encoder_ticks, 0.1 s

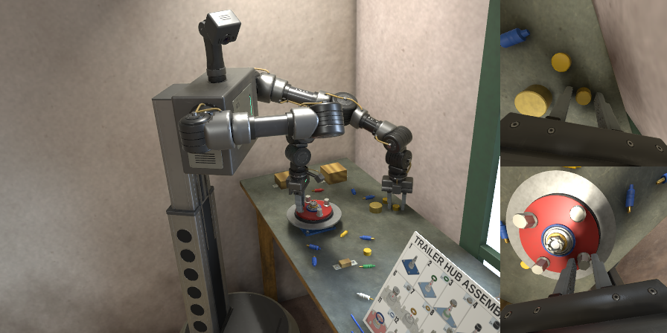R joints 92 -14 -118 115 -63 -10 43, 307 23 96, 0 0 -100, -11 -99 0, 27. L joints 76 5 -111 33 -66 10 29, 647 204 15, 0 0 -100, 100 -6 0, 39. Torso joints 796. Base. Camera 607 -1437 971, -28 86 -43, 96 27 -9
3097,1886,703,3361,1330,1936,2536,27,2911,2107,783,2424,1301,2161,2382,39,796,0,0,2048

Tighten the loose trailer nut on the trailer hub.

3088,1894,711,3360,1323,1934,2181,27,2910,2105,782,2420,1301,2163,2381,39,797,0,0,2048
